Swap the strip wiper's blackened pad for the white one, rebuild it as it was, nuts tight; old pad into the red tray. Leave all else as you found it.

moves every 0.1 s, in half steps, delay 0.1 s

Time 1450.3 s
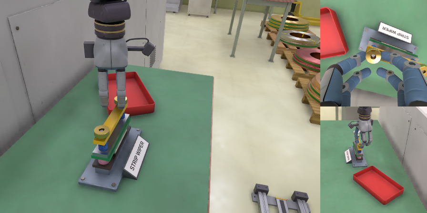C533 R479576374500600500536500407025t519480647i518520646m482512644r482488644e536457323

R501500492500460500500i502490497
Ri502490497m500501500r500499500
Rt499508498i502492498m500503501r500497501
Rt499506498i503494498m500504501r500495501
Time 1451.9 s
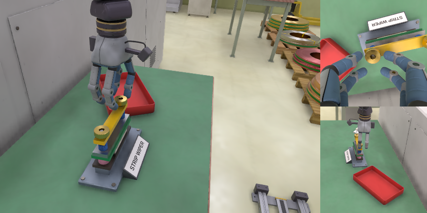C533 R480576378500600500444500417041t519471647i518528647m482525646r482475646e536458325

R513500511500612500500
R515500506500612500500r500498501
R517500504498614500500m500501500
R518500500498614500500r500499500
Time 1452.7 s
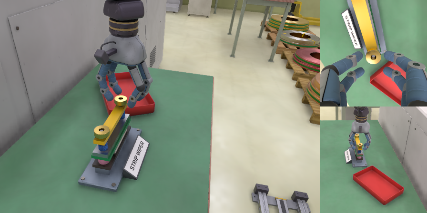C533 R485576380500600500413500549040t519472647i518528647m482528647r482472647e538457325

R511500487500606500500
R505500489498570500500
R502500496
hold
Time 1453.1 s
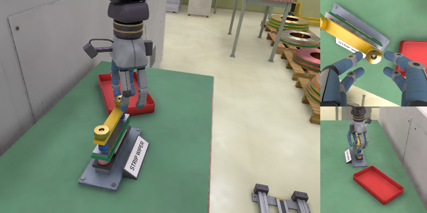C533 R487576377500600500465500594040t519472647i518528647m482528647r482472647e540456324

hold
Rt500503500i500498500m500498500r500502500
Rt500506500i500495500m500495500r500505500
Ri500495500
Rt500506500i500495500m500495500r500505500
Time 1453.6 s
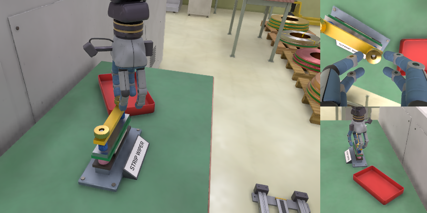C533 R488576377500600500465500594034t519476647i518526647m482525647r482474647e540456324

Rt500505500i500495500m500495500r500505500
Ri500495500m500495500r500505500
Rt500503499i500497499m500498499r500502499
Rt500507497i500490496m500493497r500507497
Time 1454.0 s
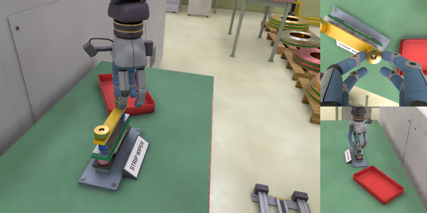C533 R487576377500600500465500594027t519479647i518522647m482520647r482480647e540456324

Rt500512495i500484494m500487495r500513495
Rt500513495i500483494m500487495r500513495
Ri500482494m500490497r500510497
R500500502500492500500
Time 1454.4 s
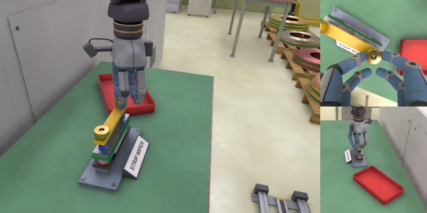C533 R487576377500600500465500594024t519481646i518521646m482508642r482492642e540456324

R498500502500478500500
R497500506502458500500i500484495m500499500r500501500
R495498509502438500500t499511496i500485495m500501500r500499500
R491498511500414500500t499510497i500487496m500502501r500498501
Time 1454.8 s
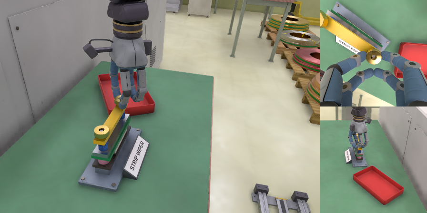C533 R487576378500600500447500585024t519481646i518520646m482507642r482493642e539456324

R487500512500396500500t499508498i500490497m500504502r500496502
R485500508500386500500t499509497i500489496m500503501r500497501
R485498508502382502500
R485500506502382502500t499508497i500491497
